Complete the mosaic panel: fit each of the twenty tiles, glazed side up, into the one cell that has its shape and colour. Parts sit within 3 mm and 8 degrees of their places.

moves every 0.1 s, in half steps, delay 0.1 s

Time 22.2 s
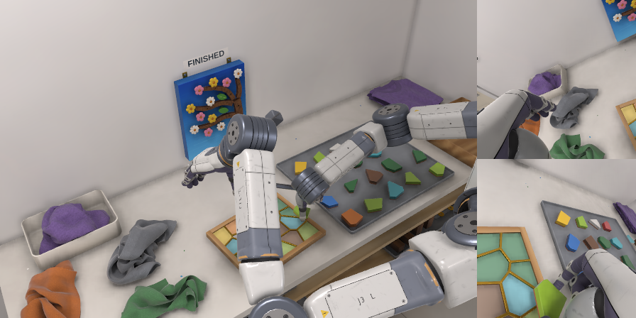C539 R534738472500600500518500598022t515521624i515572625m506545562r490543556l478542551e592682493 L479667423500600500579500438096t515512623i521394624m504394625r488393622l472396602e502663335

B520556500
B519553500
B517546500
B514536500
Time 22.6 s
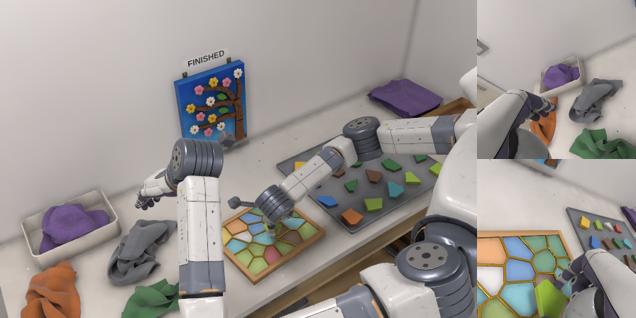C539 R512738458500600500518500598022t515521624i515572625m506545562r490543556l478542551e571682480 L457668408500600500579500439096t515512623i521394624m504394625r488393622l472396602e481663322

B509524500
B503511500
hold
hold
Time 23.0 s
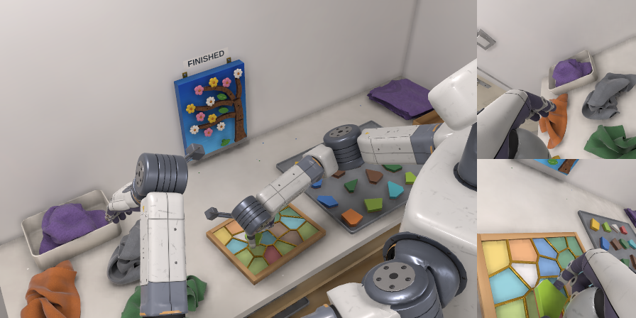C539 R504738453501600500518500598022t515521624i515572625m506545562r490543556l478542551e565682476 L449668403501600500579500438096t515512623i521394624m504394625r488393622l472396602e476663318

hold
hold
hold
hold
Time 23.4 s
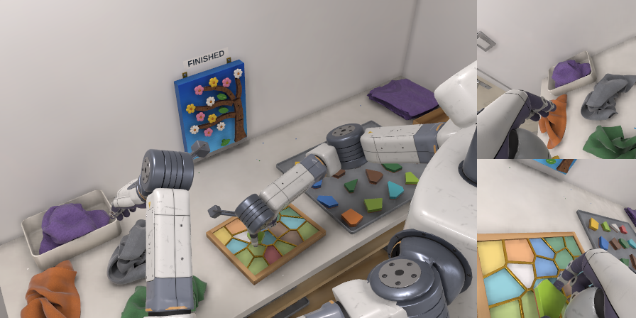C539 R505738453500600500518500598022t515521624i515572625m506545562r490543556l478542551e566682477 L450668404500600500579500438096t515512623i521394624m504394625r488393622l472396602e476663318

hold
hold
hold
hold
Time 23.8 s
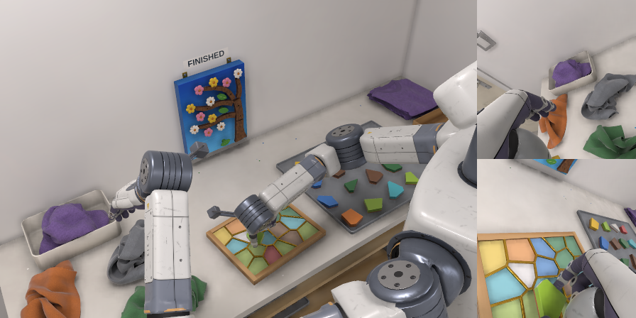C539 R505738453500600500518500598022t515521624i515572625m506545562r490543556l478542551e566682477 L450667404500600500579500438096t515512623i521394624m504394625r488393622l472396602e476663318

R502510501
R503522502e500498503
R503528502e499494502
R500524503e497494500
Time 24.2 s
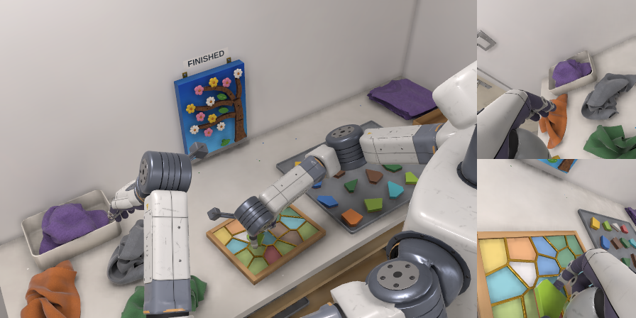C539 R505741454500600500518500598022t515521624i515572625m506545562r490543556l478542551e566681477 L450668404500600500579500438096t515512623i521394624m504394625r488393622l472396602e476663318

R500518500e498498499
R500510500
hold
hold
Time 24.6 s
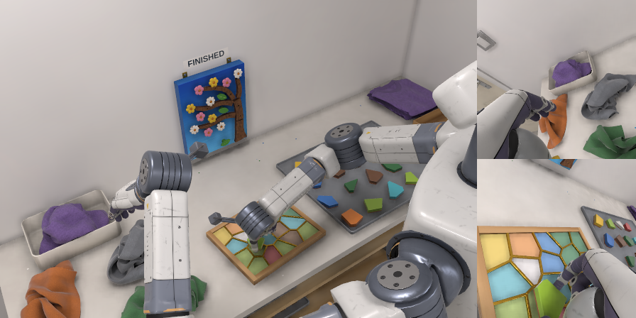C539 R505744454500600500518500598022t515521624i515572625m506545562r490543556l478542551e565681477 L450668404500600500579500438096t515512623i521394624m504394625r488393622l472396602e476663318

R502514497
R504524495502502501500
R502526497
R500516500t502508499i501492499
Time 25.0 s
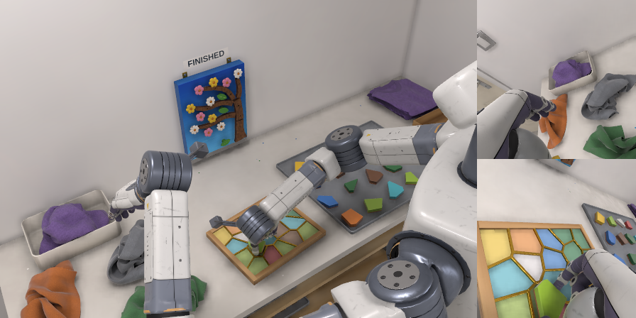C539 R505747453500600501519499598022t515521624i515572625m506545562r490543556l478542551e566683475 L450668404500600500579500438096t515512623i521394624m504394625r488393622l472396602e476663318

Rt500503500i500497500
Rt500499500i500501500
R500500500t499497500i500503500
Rt500496500i500504500
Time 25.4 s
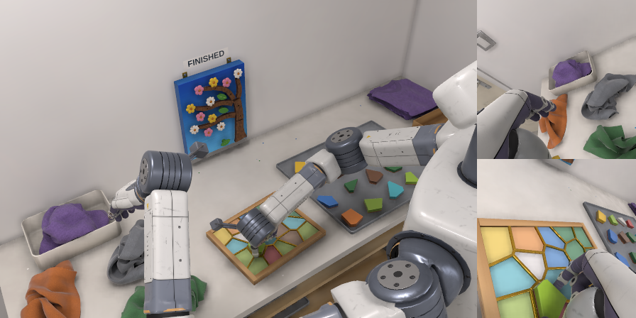C539 R505748453500600501519499598025t515519624i515574625m506545562r490543556l478542551e566684475 L450667404500600500579500438096t515512623i521394624m504394625r488393622l472396602e476663318

hold
Rm500499504r500498502l500499501
Ri500501500m500499506r500498506l501498505
R500498500t500499500i500501500r500500505l500498504
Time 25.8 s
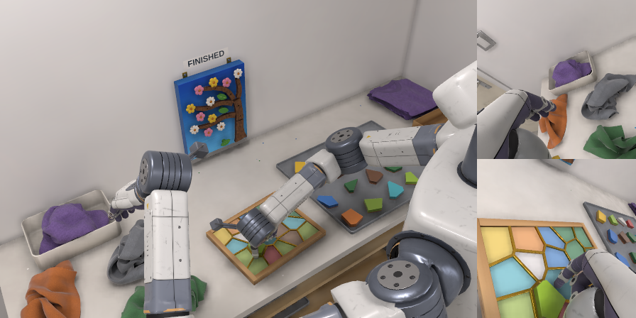C539 R505748453500600501519499598029t515516624i515577625m506544566r490541558l478541552e566684475 L450668404500600500579500438096t515512623i521394624m504394625r488393622l472396602e476663318

R500488500m500500506r500500503l501498504
R503476502m500500506r500500502l501499504
R515464520r500500502l501499504
R531460542t500495500i500506500m500500503r500500502l500500503
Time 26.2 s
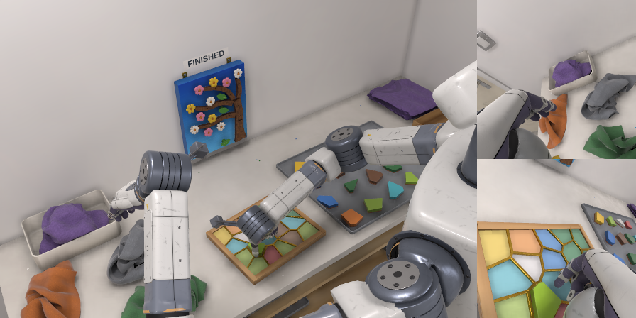C539 R506744454500600501519499598030t515516624i515577625m506544573r490541563l479539558e567682477 L450668404500600500579500438096t515512623i521394624m504394625r488393622l472396602e476663318

R550468569t500492500i500508500r500500502e546464571
R562484584r500500502e557454580
R568494594e572460579
R567498593r500500501e581476568
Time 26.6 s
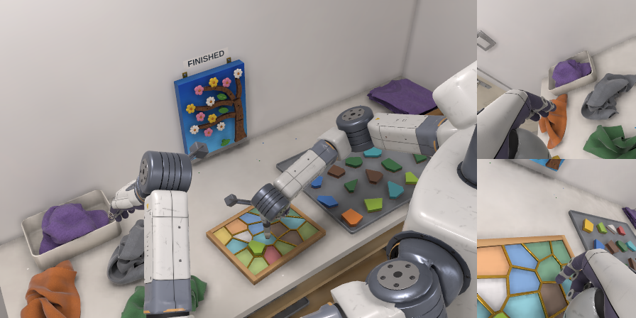C539 R518740470499600501519499598041t515508625i515585625m506544574r490541565l478539559e578675492 L450668404500600500579500438096t515512623i521394624m504394625r488393622l472396602e476663318

R568500594r500499501e586478562
R568500591
R570500593
R570500593498502499500
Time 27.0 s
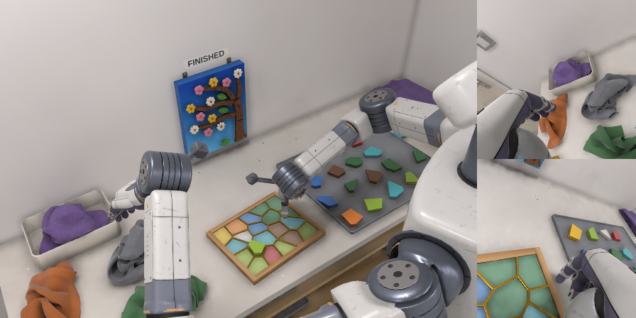C539 R532740489500600501519500598042t515508624i515585625m506544574r490540566l478539559e596671504 L450668404500600500579500438096t515512623i521394624m504394625r488393622l472396602e476663318

R568500594500508500500e587476535
R567500593500516500500e579478526
R567502590500524500500e569482519
R567504590500530500500e566486513
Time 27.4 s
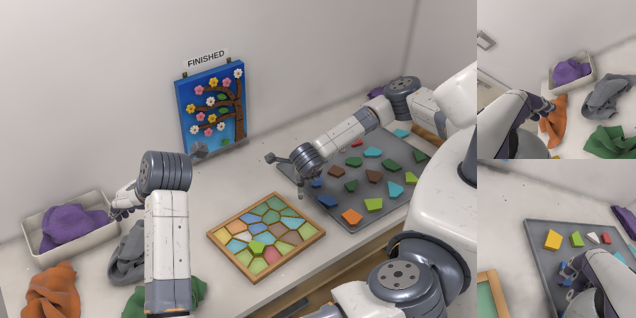C539 R546740508500600500529500596042t515508624i515585625m506544574r490540566l478539559e613667510 L450667404500600500579500438096t515512623i521394624m504394625r488393622l472396602e476663318

R560512582500534500500e549492508
R551518571500534500500
R534524547501530498500
R519522525501522498500
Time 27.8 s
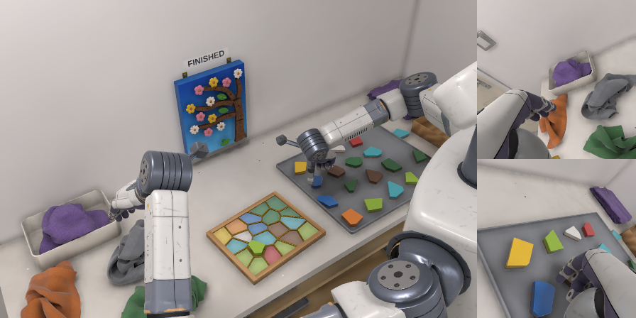C539 R556743522500600500549500587042t515508624i515585625m506544574r490540566l478539559e621666511 L450667404500600500579500438096t515512623i521394624m504394625r488393622l472396602e476663318

R505514507500512500500
R502506501
hold
hold
R500518500
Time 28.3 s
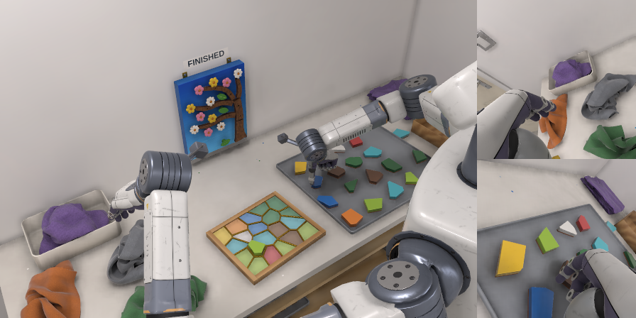C539 R557745523500600500554500584042t515508624i515585625m506544574r490540566l478539559e620668510 L450667404500600500579500438096t515512623i521394624m504394625r488393622l472396602e476663318

R498532499501498498500
R498536499
R497526500
R498514499
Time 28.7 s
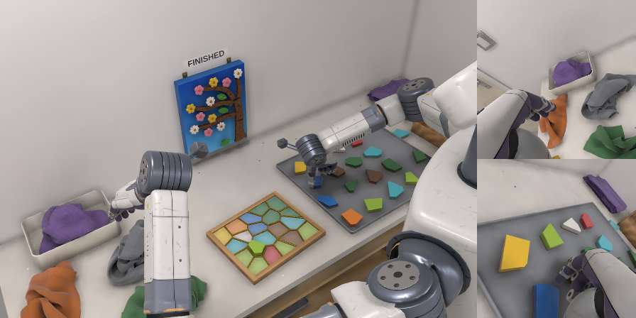C539 R557751523500600500553499585042t515508624i515585625m506544574r490540566l478539559e618671509 L450668404500600500579500438096t515512623i521394624m504394625r488393622l472396602e476663318

hold
hold
Rt500504500i500495500
hold
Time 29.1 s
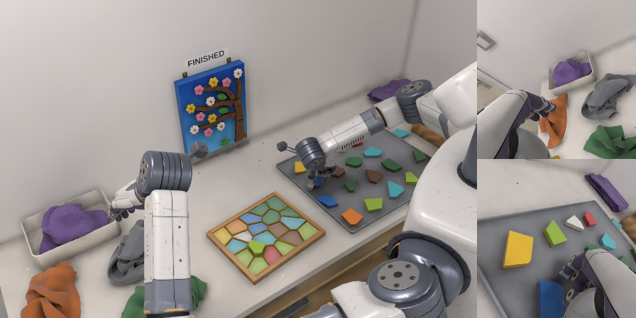C539 R557752523500600501553499585041t515508624i515584625m506544574r490540566l478539559e618671509 L450667404500600500579500438096t515512623i521394624m504394625r488393622l472396602e476663318

Rt500504500i500495500
Rt500504500i500495500
Ri500495500
Rt500503500i500495500
Ri501497500
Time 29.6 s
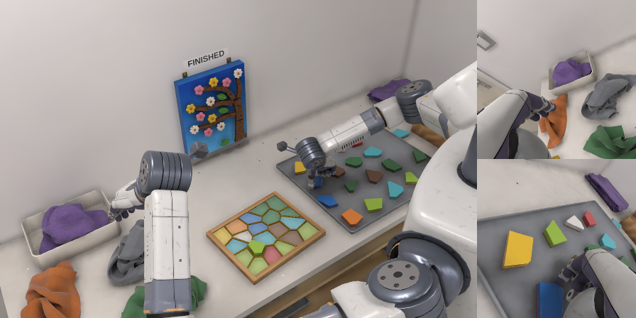C539 R557752523500600501553499585034t515512625i515578626m506544574r490540566l478539559e618671509 L450668404500600500579500438096t515512623i521394624m504394625r488393622l472396602e476663318

Rt500507499i501493499m500500498r500500498l501500499
Rt500512499i501489499m500500497r500500497l501500497
Rt501511499m500500497
R500498500t501513498i501487498m500500497r500500497l501500497
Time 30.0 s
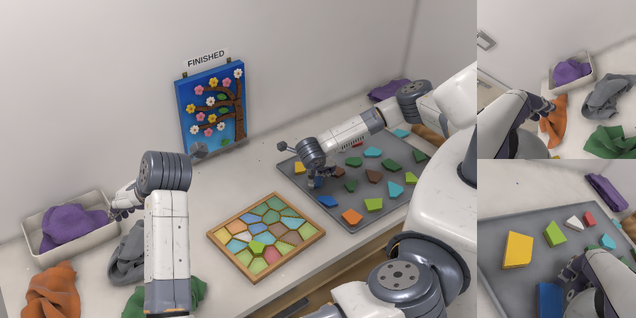C539 R556752523500600501553499585032t515513624i515577626m506544572r490540563l479539557e618671509 L450668404500600500579500438096t515512623i521394624m504394625r488393622l472396602e476663318

R500488500t501513499m500500497r500500497l501501498
R500476500m500500497l501501498
R495464496500492500500m500500497r500500497l500500498
R490460490500482500500e509474507
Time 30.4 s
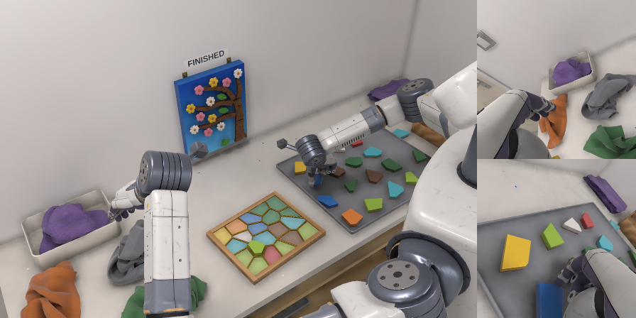C539 R556747523500600501552499586032t515513625i515577625m506544568r490540560l479540554e619669510 L450668404500600500579500438096t515512623i521394624m504394625r488393622l472396602e476663318

R482462481500470500500i501488498m500500497r500501497l500500498
R476470476500464500500
R469480471500462500500m500500497l500501498
R466486469500460500500
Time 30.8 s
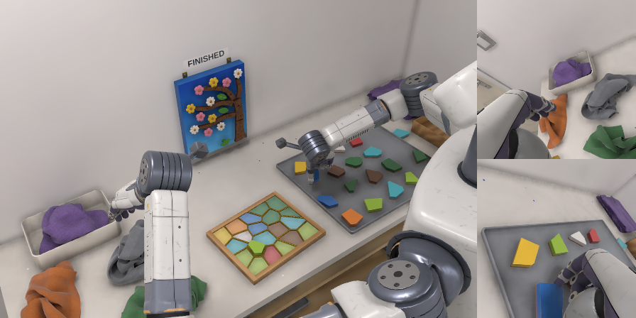C539 R552741518500600501531499595032t515513625i515577625m506544565r490541558l479540552e620665511 L450668404500600500579500438096t515512623i521394624m504394625r488393622l472396602e476663318

R467492467500460500500m500501498r499501499l500501499
R466494466500460500500
R467496467500462500500e490488503
R466498466499460502500r500501499l500501500
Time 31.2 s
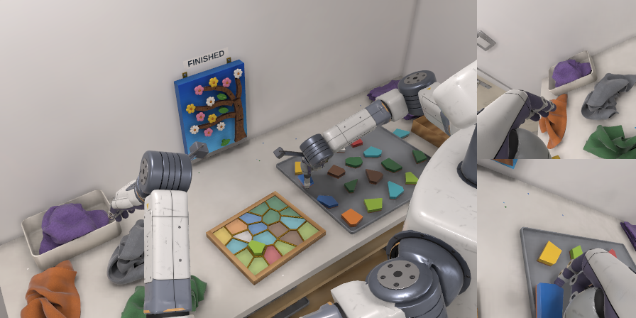C539 R545740511500600501503499600033t515513625i515577625m506545563r490542557l478541551e618664511 L450668404500600500579500438096t515512623i521394624m504394625r488393622l472396602e476663318

R466500466499460502500
R465500467500460500500
R465500467500462500500
R466500466500460500500
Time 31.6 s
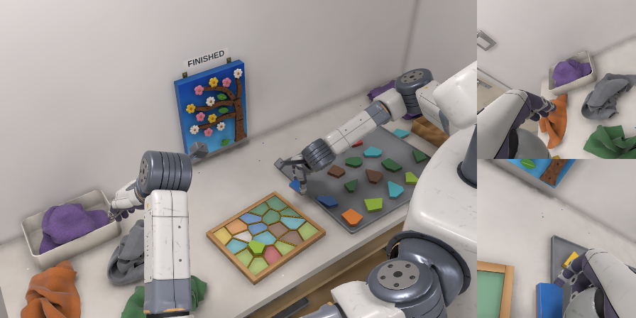C539 R538740505500600501476499597033t515513625i515577625m506545563r490542556l478542551e616664511 L450667404500600500579500438096t515512623i521394624m504394625r488393622l472396602e476663318

R467500467499460502500
R467498467499460502500
R467500467500462500500e487492500
R466500466500462500500e484490500
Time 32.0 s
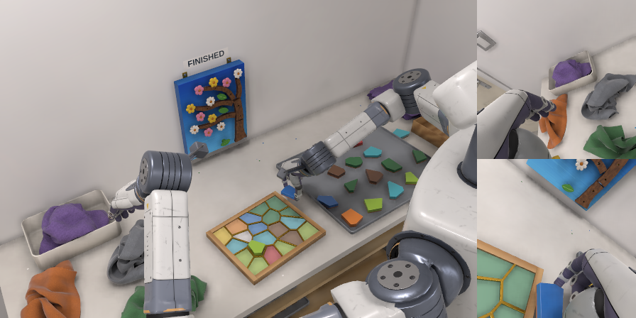C539 R531740498500600500450499587033t515513625i515577625m506545563r490542556l478542551e614663511 L450667404500600500579500438096t515512623i521394624m504394625r488393622l472396602e476663318

R465500467500460500500e487492500
R466500469500460500500e490494500
R466500469499460502500e484494498
R467500467499462502500
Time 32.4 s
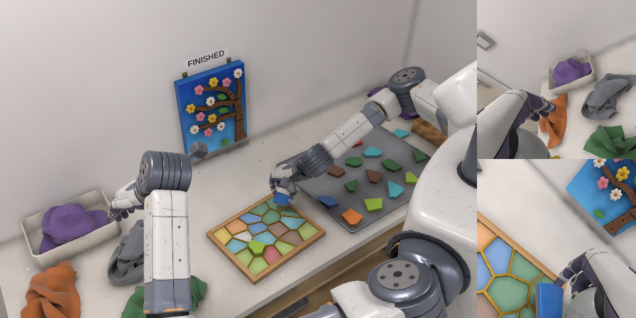C539 R524740491500600500428499569033t515513625i515577625m506545563r490542556l478542551e611661511 L450668404500600500579500438096t515512623i521394624m504394625r488393622l472396602e476663318

R466500466500462500500
R465498467500462500500
R465500467500460500500
R467500467499460502500
